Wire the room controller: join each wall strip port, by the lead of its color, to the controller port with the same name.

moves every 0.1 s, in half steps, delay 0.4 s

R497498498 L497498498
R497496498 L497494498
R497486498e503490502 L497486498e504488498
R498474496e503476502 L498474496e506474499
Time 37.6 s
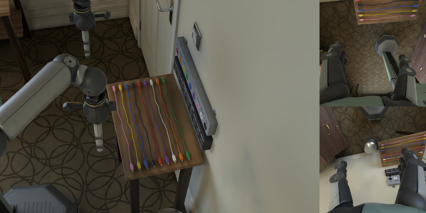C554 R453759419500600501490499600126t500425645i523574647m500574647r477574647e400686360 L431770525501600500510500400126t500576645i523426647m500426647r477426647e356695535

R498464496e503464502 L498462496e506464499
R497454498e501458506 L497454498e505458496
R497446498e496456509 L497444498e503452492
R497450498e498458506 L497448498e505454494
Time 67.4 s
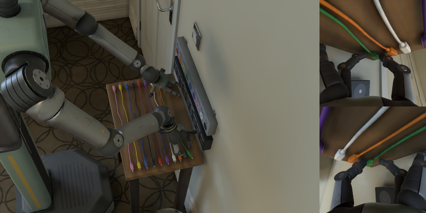C554 R537881466551582473547500588029t500475645i523601631m500522647r477602629e457787421 L512880563532582547417500556028t500524645i523398629m500478647r477399630e421787565

R502500490t500499501
L500498502r500499499
Rt500500501i500503497
hold
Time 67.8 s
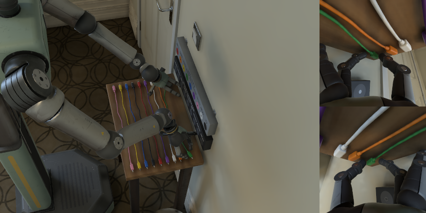C554 R538881463552582476542500591030t500474645i523600631m500522647r477602629e457787418 L513880564534582546420500560028t500524645i523398629m500478647r477398629e420787567

Rt500502500i500502498m500498500 Lt500498500m500502500
Rt500506499m500495500 Lt500495500m500505500
Rt500507499m500495500
Rt500507499m500495500 Lt500495500m500505500
Rt500506500m500495500 Lt500495500m500505500
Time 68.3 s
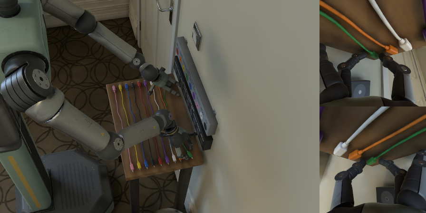C554 R538880463552582476541500591030t500475646i523600631m500522647r477602629e458786417 L513880564534582546420500561028t500524645i523398629m500478647r477397629e420786567

Rt500506500m500495500 Lt500495500m500505500
Rt500506500m500495500 Lt500495500m500505500
Rt500506500m500494500 Lt500495498i500500501m500509497r500500501
Rt500507497m500490496 Lt500482492i500502502m500527486r500505504
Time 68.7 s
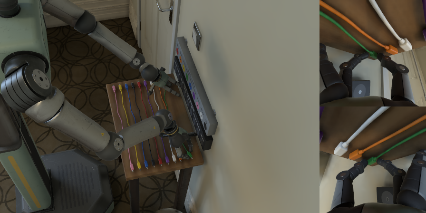C554 R538880462552582476541501591020t500480645i523600632m500517647r477602629e458786417 L513880564534582546420500561018t500519645i523398629m500483647r477398629e420786567

Rt500520491i500499500m500471484r500497502 Lt500472483i500506505m500541471r500506505
Rt500530482i500497503m500458469r500494505 Lt500471482i500506505m500541470r500508507
Rt500532480i500495504m500457466r500494505 L496498499t500477487i500506505m500533479r500507505
Rt500532480i500495504m500457467r500494505 L496498499t500484492i500506505m500526486r500507505
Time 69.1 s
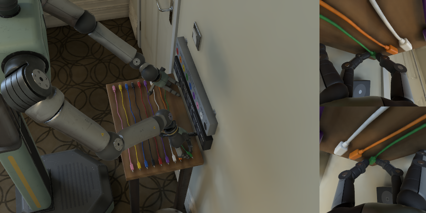C554 R538880462552582476541501591013t500483646i523600632m500513648r477602629e458786417 L513880564535582546420500560011t500516645i523397629m500487647r477397629e420786567

R496498501i500494505r500494505 L497498497t500488495i500507505m500520491
R495498505t500531481i500494505r500493505 L497498495i500507504r500504502
R494500507i500494504r500493504 L498498493t500486494i500507504m500522489r500501500
R494500507 L498500493t500482491i500507504m500527485
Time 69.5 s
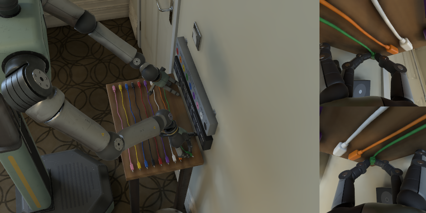C554 R539881463552582477541500591006t500486644i523596635m500510645r477597634e458787417 L513880564534582546420500560007t500513643i523404634m500489645r477409638e420786567

Rr500495503 Lt500478489i500507504m500531481r500503502
Rr500493504 Lt500475486i500507504m500535477r500505503
Lt500473484i500507504m500538473
Lt500470482i500507504m500541469r500502501
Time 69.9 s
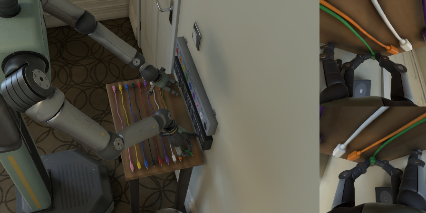C554 R538880464553582477541499591006t500486644i523592638m500510645r477590639e457787417 L513880563535582546420500560008t500514644i523410638m500489645r477414641e420787567

Lt500471482r500501500
Rr500498501 Li500507504
Lt500477488i500505503m500533479
Lt500492497i500502501m500513495
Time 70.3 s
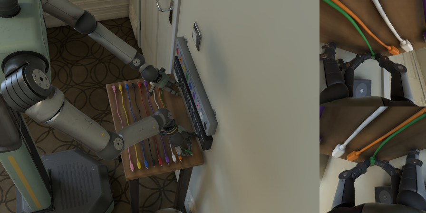C554 R538880464553582477541499591006t500486644i523589640m500510645r477582644e457787417 L513880563535582545420501560006t500513643i523412640m500489645r477417643e420787567

Lt500501500i500500499m500501500
Li500500499m500499500
Lt500500499i500501501
Lt500500499i500501501m500500499
Lt500502500m500499499
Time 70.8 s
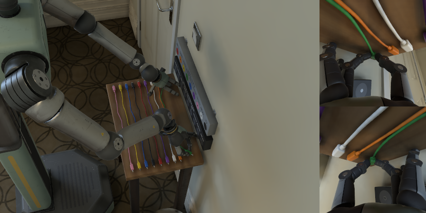C554 R538880464553582477541499591006t500486644i523589640m500510645r477580645e457787417 L513880563535582545420501560008t500514644i523412640m500488645r477418643e420787567

Lt500504500i500503502m500497499
Lt500504500
Lt500502500m500498500
L496498499i500504502
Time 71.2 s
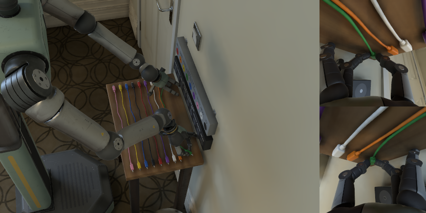C554 R538880464553582477541499591006t500486644i523589640m500510645r477580645e457787417 L513880563535582545420501560012t500516643i523411639m500486645r477418643e420787567

L496490499t500499500
L496480499i500504502
L487474495i500502501
L476476488t500501501i500493496m500498501r500490494
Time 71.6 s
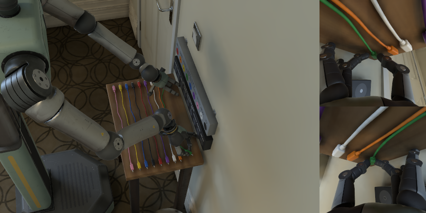C554 R538880464553582477541499591006t500486644i523589640m500510645r477580645e457787417 L513880563535582545420501560018t500519644i523411639m500484645r477418643e420787567

L465480483t500503501i500490494m500497501r500485491
L461482482i500489493m500497501r500485490
L469486484i500491493m500497501r500489492
L480492489t500502501i500492494
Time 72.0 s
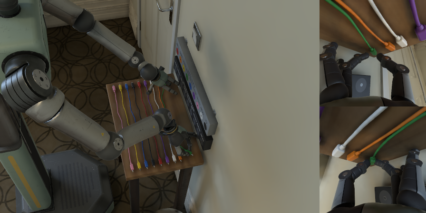C554 R538880464553582478541499591006t500486644i523589640m500510645r477580645e457787417 L511876562534582546420500560017t500518644i523415641m500484645r477418643e418787570

L489496493
Lr500496497
Li500499499
hold
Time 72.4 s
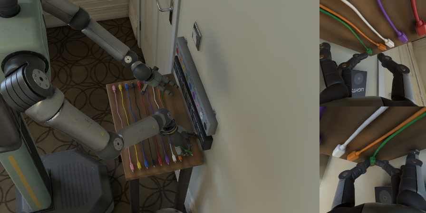C554 R538880464553582477541499591006t500486644i523589640m500510645r477580645e457787417 L504873559535582546420500560023t500521644i523402633m500480646r477402633e413788574

L501498502
L510504509500502500500
L521510514500506500500
L527514517500506500500
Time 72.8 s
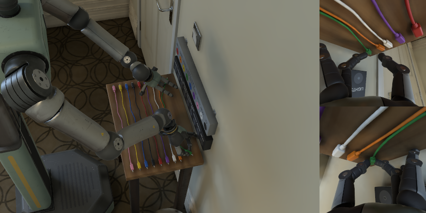C554 R538880464553582478541499591006t500486644i523589640m500510645r477580645e457787417 L503873558534582546420500560025t500522645i523398630m500480646r477398630e412788574

L527514517500506500500
L525512517500506498500
L519510513
L516508510498502500500
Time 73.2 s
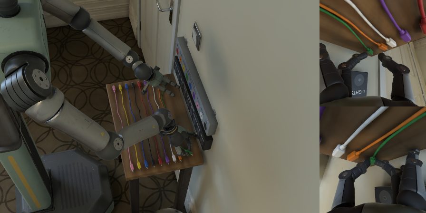C554 R538880464553582478541499591006t500486644i523589640m500510645r477580645e457787417 L506874560535582545421500562025t500522645i523397629m500480646r477398629e414787574

L514506510r500499499
L511508507
L507508504
L504502501r500498498
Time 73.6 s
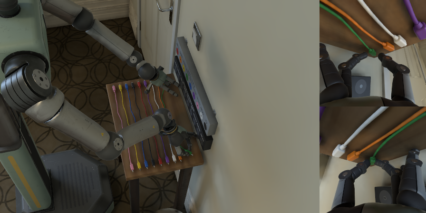C554 R538880464553582478541499591006t500486644i523589640m500510645r477580645e457787417 L512878563537582544424499565025t500522645i523397629m500480646r477398630e417786572

hold
hold
Lt500496500m500503500r500499499
Lt500494500m500504500
